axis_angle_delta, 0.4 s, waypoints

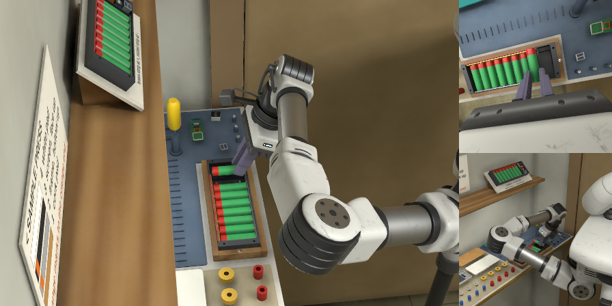R 561 -311 55, 39 -8 -91, -21 -98 0, 16. Camera 899 635 1021, -23 -69 -68, -95 32 0

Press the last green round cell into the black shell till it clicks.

position: 0.0 0.0 -0.4; gripper: 0.9
